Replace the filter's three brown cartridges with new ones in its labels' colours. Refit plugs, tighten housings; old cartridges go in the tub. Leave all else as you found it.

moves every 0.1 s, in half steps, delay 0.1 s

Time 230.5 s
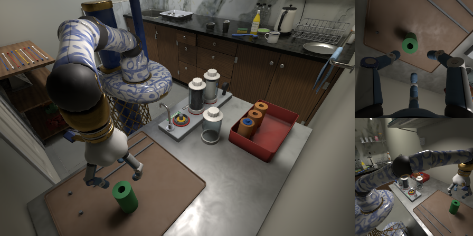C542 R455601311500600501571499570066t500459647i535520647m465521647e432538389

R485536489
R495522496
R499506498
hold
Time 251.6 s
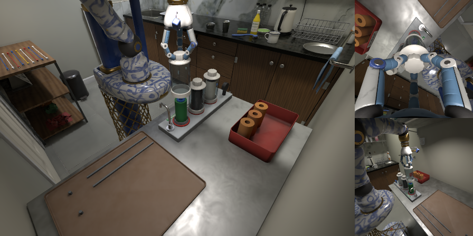C542 R496561400501600499416501554034t500476645i522512645m478513646e418502423

R497504500501500502500e497512482
Re500504493
hold
Rt500526486i466483477m534478475
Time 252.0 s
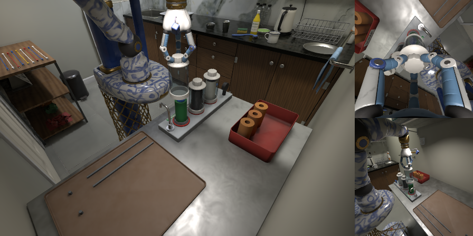C542 R495563401500600500415500553034t500476645i522512645m478513646e416505419

hold
hold
R503524500500486500500
R504554502500474500500
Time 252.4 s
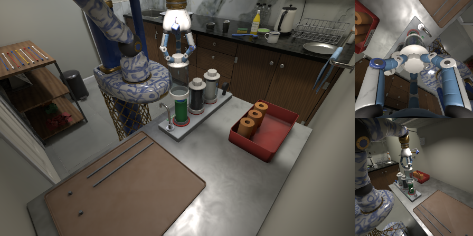C542 R495563401500600500415500553034t500476645i522512645m478513646e416505419

R503572500500470500500e492540454
R499580498500470500500e490554444
R499584498500470500500e493550451
R500584500500472500500
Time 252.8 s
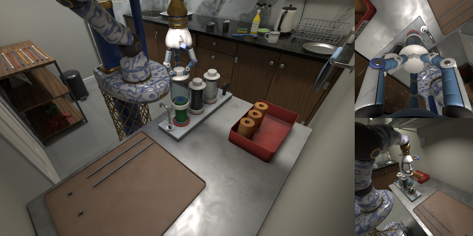C542 R496578401499600500406499534034t500476645i522512645m478513646e415513410

R500572503500482500500
R498554501
R499536498
R500524500
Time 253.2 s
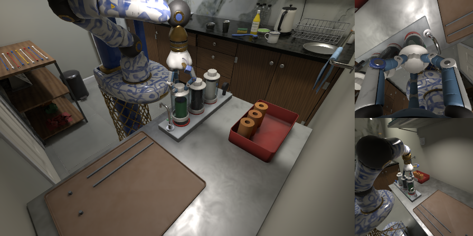C542 R496593401499600500402499520034t500476645i522512645m478513646e416520403

R500512500
hold
hold
R497508502500524500500
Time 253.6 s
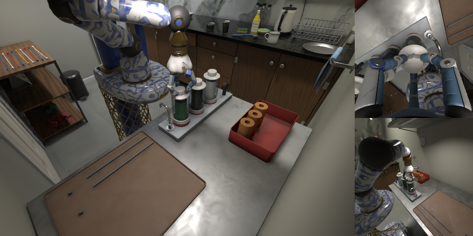C542 R496596401500600500402500520034t500475645i522511645m478512645e416520403

R497506502500550500500
R497506502500576500500
R497504502500596500500
R497504502500604503500i465485477m533479476
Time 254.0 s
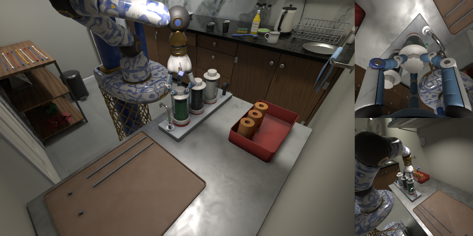C542 R496596401501600500415500552034t500475645i522511645m478512645e416516407

R497502502500608503500
R497502502500608500500
R498502501500608500500
R498502501501608502500e529462545
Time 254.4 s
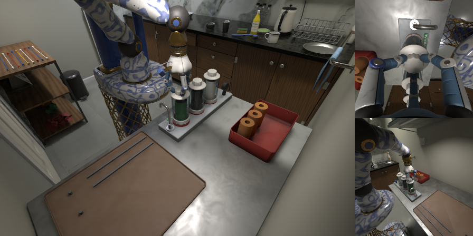C542 R496596401501600500477500597034t500475645i522511645m477512645e421505417

R498502501501608502500
R498502501500606500500
R498502501498606501500
R500502500501608502500
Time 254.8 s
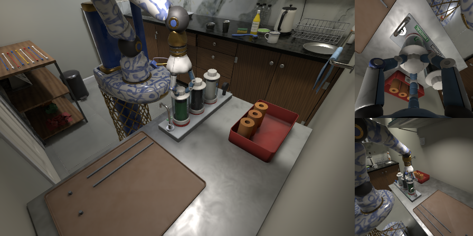C542 R496596401501600500555499584034t500475645i521512645m477512645e427497428

R500502500500610500500
R500502500500608500500
R500502500500606500500e524490524
R499502498501606502500
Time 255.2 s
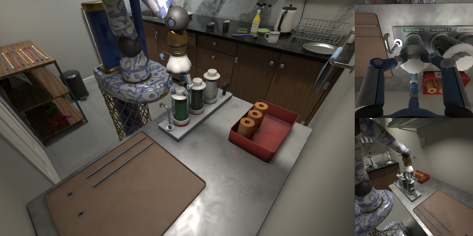C542 R495596401500600500598500518034t500476645i521512645m477512645e435492438

R499502498500608500500
R499502498500608500500
R499502498502608499500
R499502498502608499500
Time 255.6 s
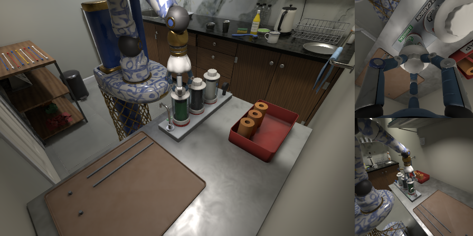C542 R496597401500600499581500442034t500476645i522512645m478513645e440491443

R499502498500608500500
R499502498500608500500
R497502500500608500500
R497502500502608499500
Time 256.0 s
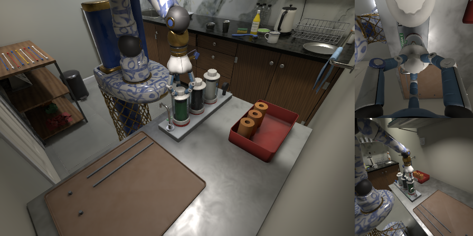C542 R496597401500600500514500401034t500476645i522512645m478512645e443490445

R497502500502608499500
R497502500500608500500
R497502500500608500500e501502502
R497502500500608500500
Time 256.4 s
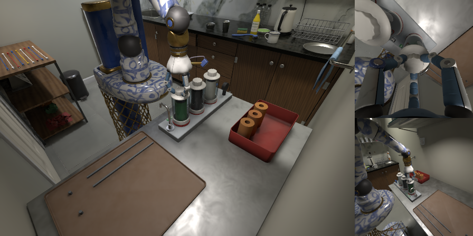C542 R496597401500600500438500422034t500475645i522511645m478512645e444490447

R498502501500608500500
R498502501500608500500
R498502501502608499500
R498502501500606500500
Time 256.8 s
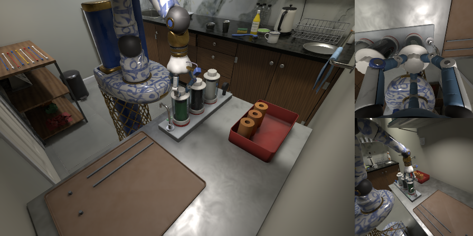C542 R496597401500600500400500491034t500475645i522511645m478512645e445490447

R498500501500600500500
R500500503500564500500
hold
R500500503500504500500
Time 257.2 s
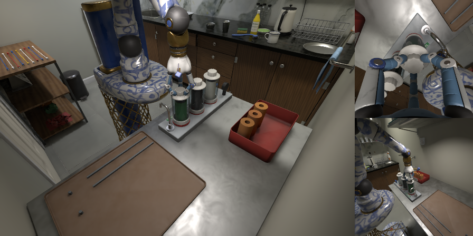C542 R495597401500600500416500554034t500475645i522512645m477512645e446490448

hold
Rt500521490i473487485m527483484
Rt500507497i490495496m510494496
Rt500499500i500500501m500500501
R501500502500496500500t500499500i501501500m499501500
R501500502500486500500t500499500i501501500m499501500
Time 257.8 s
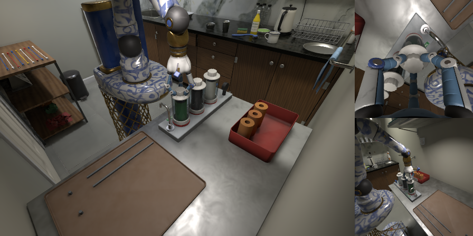C542 R495597401500600500417500555037t500473645i523511646m476512646e446490448

R500500500500470500500t500499500i501502500m498502500
R500498500500452500500t500495500i505503500m495504500
R500496500500426500500t500493501i507504501m494505501
R500496500500406500500t500493501e492500496
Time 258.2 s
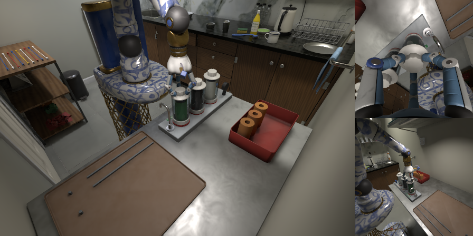C542 R495597401499600500404499528044t500470645i526514646m473515646e446490448

R500498500500398500500t500496501
R500500500500398500500
R500500500500396500500
R500500500500394500500i500501500
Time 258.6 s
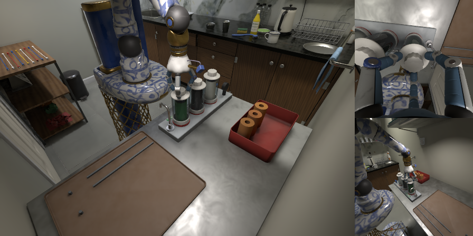C542 R495596401499600500407499462054t500464646i531517646m469517646e445490447

R500500500500396500500
R500500500500396500500e490500492
R500500500500396500500
R499500498500396500500
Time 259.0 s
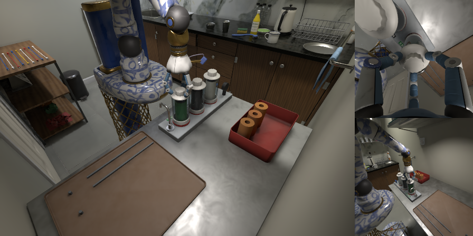C542 R495596401500600499473499404055t500464647i530518646m469517646e443490447

R500500500500396500500
R500500500500396500500
R500500500500396500500e488502486
R500500500500396500500
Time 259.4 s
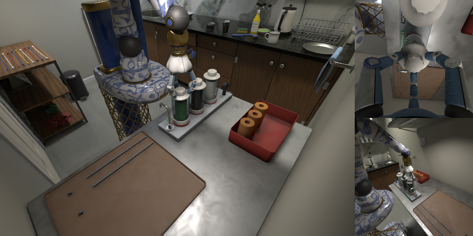C542 R496596401500600499550499413055t500464647i530518646m469517646e442490445

R498500501501396502500
R498500501501396502500
R500500500500396500500e482506481
R500500500500396500500
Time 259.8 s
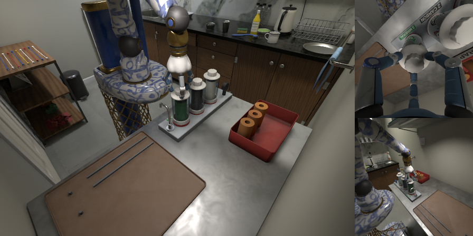C542 R495596401500600500597500476055t500464647i530518646m469517646e439491442

R500500500500396500500
R500500500500396500500e474512469
R500500500500396500500
R499500498500396500500
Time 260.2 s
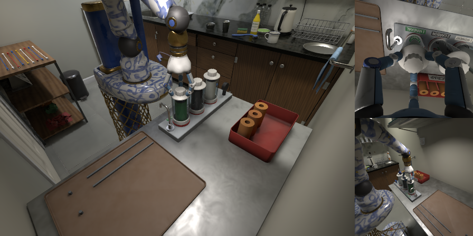C542 R495596401500600500585500552055t500464647i530518646m469517646e434493437

R500500500500396500500
R498500501500396500500
R498500501500398500500e463534447
R500500500500396500500
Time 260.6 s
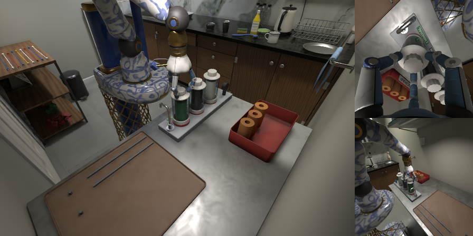C542 R495596401500600500521500598055t500464647i530518646m469517646e427497427

R499500498500396500500
R500500500500398500500
R500500500500396500500
R500500500500396500500
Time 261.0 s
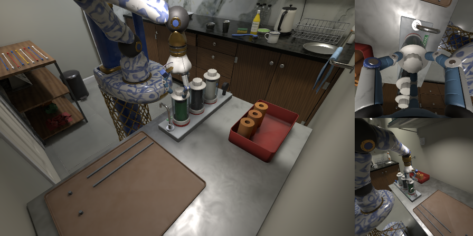C542 R495596401500600500445500584055t500464647i530518646m469517646e420507416

R500500500500396500500
R500500500500404500500
R500500500500440500500
hold
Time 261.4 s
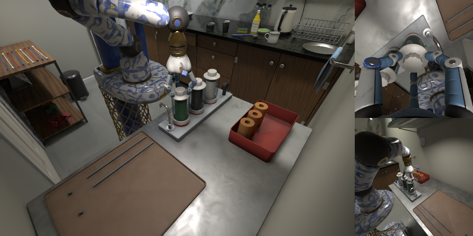C542 R496596401500600500403500526055t500464647i530518646m469517646e416517406

hold
hold
R500500500501504502500t500503500i498499500m502499500
R500500500501506502500t500508500i493496500m507496500
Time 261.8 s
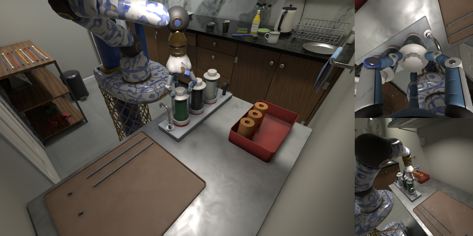C542 R495596401500600500403500523055t500464647i530518646m469517646e415518405

R500500500500506500500t500512500i490494500m510494500
R500500500500510500500t500511500i490494500m510495500
R498500501500526500500t500508497i490494496m510494496
R498502501500548500500t500519491i478487487m522487487
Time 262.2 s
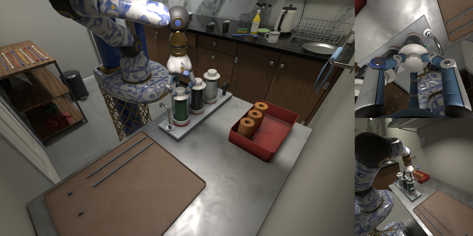C542 R496596401500600500405500530038t500472648i523513647m477513647e416517405

R497502500500574500500t500529483i466481475m533480475
R498500501500594500500t500530484
R498500501498604501500t500529484
R497500500498606501500
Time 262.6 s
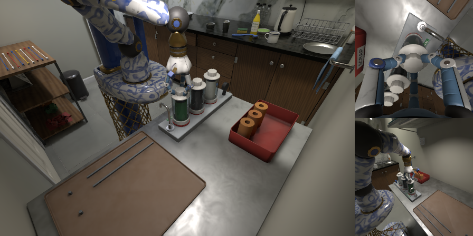C542 R496597401500600500438500578034t500474646i521512645m479513645e418510412

R497500500500606500500
R497500500500606500500m532480477
R497500500500606500500
R497500500500606500500
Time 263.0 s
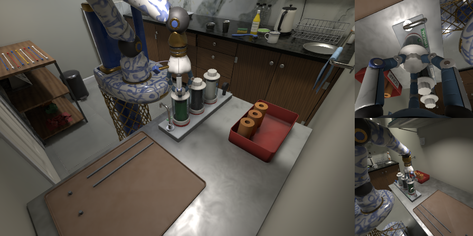C542 R496597401500600500513500599034t500474645i521512645m478513645e424501423

R497500500501606502500
R497498500501604502500
R497498500500606500500
R497500500498606501500e528484534
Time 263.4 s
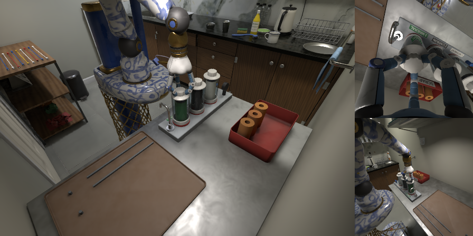C542 R496597401500600500580499560034t500475645i521513645m479513645e432494433

R497498500498606501500
R497498500500606500500
R497498500500606500500t500527486m532478476
R497498500500606500500
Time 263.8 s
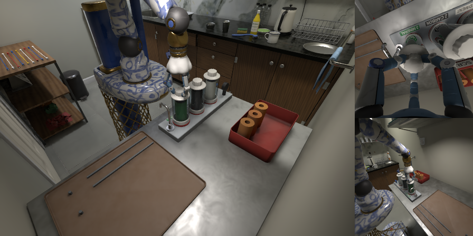C542 R496597401501600500599499485034t500475645i521513645m479513645e438491440

R497498500500604500500
R497498500501604502500
R497498500503604500500
R498498501500606500500
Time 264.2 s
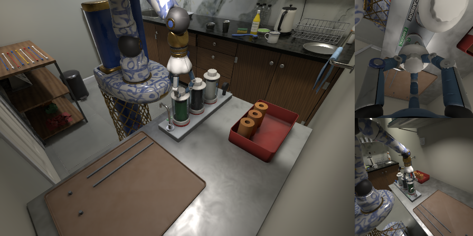C542 R496597401500600500566500425034t500475645i521512645m479513645e442490444

R498498501500606500500
R498498501500606500500
R498498501500606500500e501500504
R498498501500606500500
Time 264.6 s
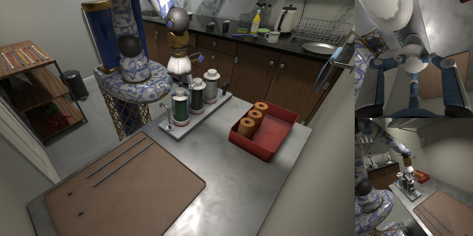C542 R496597401500600500482500402034t500474645i521512645m479513645e444490446

R498498501502606499500
R498498501502606499500
R498498501500604500500i467483477m531478477
R498498501500606500500
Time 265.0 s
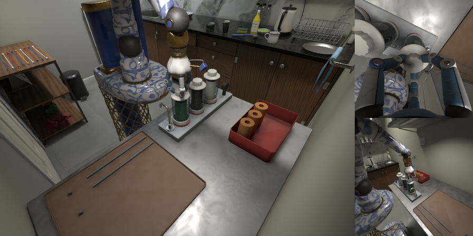C542 R495598401500600500417500444034t500474645i521512645m479513645e444490446

R501498502500604500500
R501498502500604500500
R500498500500604500500
R500498500500596500500
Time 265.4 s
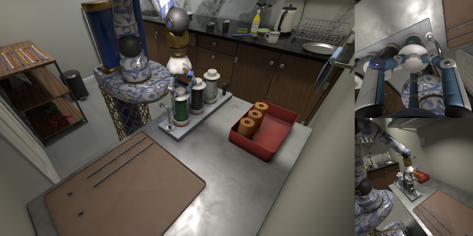C542 R495598401500600500401500511034t500474645i521512645m479513645e446490448

R500498500500562500500
hold
hold
hold
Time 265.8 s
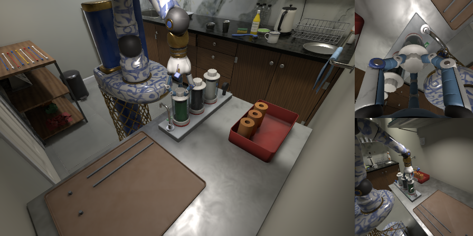C542 R495598401499600500416499555034t500474645i521513645m478513645e446490448

R500496500t500515494i482490491m517487491
Rt500499500i499500500m501500500
R500496500499494498500i501500500m499500500
R500496500499486498500t500499500i501501500m499501500
R500498500500470500500t500499500i501500500m499501500
R500500500500452500500t500498500i502501500m499501500
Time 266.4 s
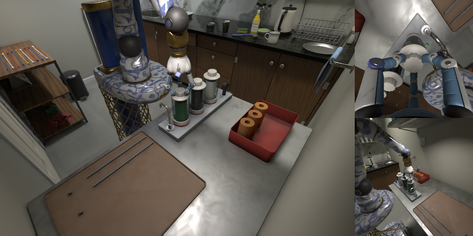C542 R495597401500600500413500550039t500472646i523514646m476514646e446490449

R500500500500428500500t500493500i507503500m495504500
R500500500500408500500i508504500m494503500e492500491
R500500500500400500500
R500500500500396500500i503501501
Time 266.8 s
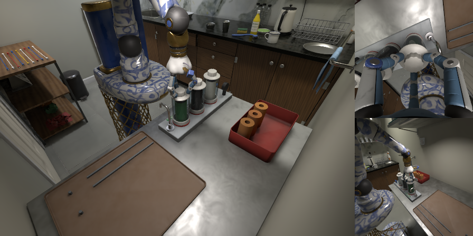C542 R495597401500600500400500500049t500467646i528516646m472516646e445490448

R500500500498394501500t500499501
R500500500500396500500
R498500501500398500500
R500498500500396500500
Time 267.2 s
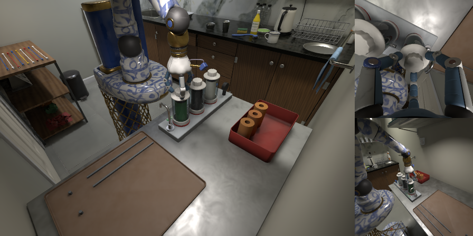C542 R495597401500600500430500428055t500464647i531518647m469517646e444490447

R500498500500396500500e490502490
R500500500500396500500
R499500498500396500500
R500500500500396500500
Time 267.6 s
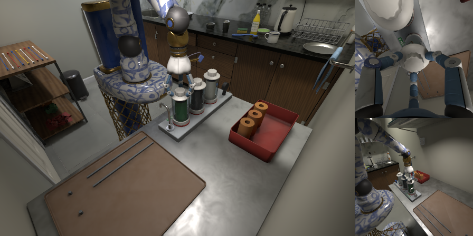C542 R495597401500600500492500400055t500464647i531518647m469517646e443490445

R500500500500398500500
R500500500500396500500e488502486
R500500500500396500500
R498500501500398500500
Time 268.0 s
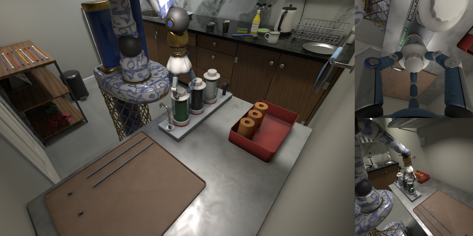C542 R496597401500600500573500432055t500464647i531518647m469517646e441490443

R498500501500398500500e483506483
R500500500500398500500
R499500498500398500500
R500500500500396500500
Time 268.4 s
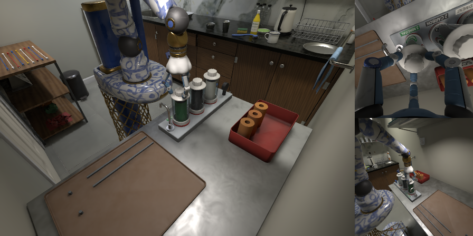C542 R495597401500600500600500494055t500464647i531517647m469517646e437492440

R500500500500398500500e472514463
R500500500500396500500
R498500501500396500500
R498500501500398500500
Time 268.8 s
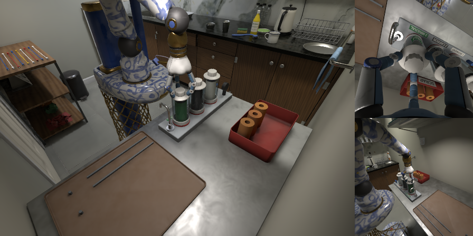C542 R495597401500600500567499574055t500464647i531517647m469517646e431494432

R500500500500396500500e465532449
R500500500500396500500
R500500500500398500500
R500500500500398500500
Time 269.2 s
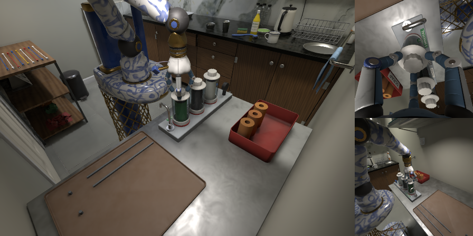C542 R495597401500600501504499600055t500464647i531517647m469517646e424501422

R500500500500398500500
R498500501500396500500
R498500501500398500500
R500500500500404500500
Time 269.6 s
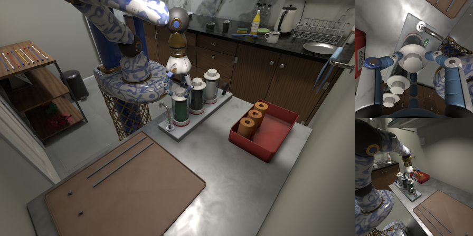C542 R495597401500600500425500566055t500464647i531517647m469517646e418510411

R500500500500440500500
R500500500
hold
hold
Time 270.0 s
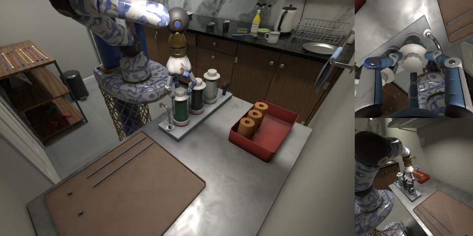C542 R495597401500600500403500526055t500464647i531517647m469517646e416517406

R500500500500504500500t500504500i497499500m502499501
R500500500500506500500t500509500i492496500m507497501
R500500500500506500500t500513500i489494500m510495501
R500500500500510500500t500502500i495497500m505497500
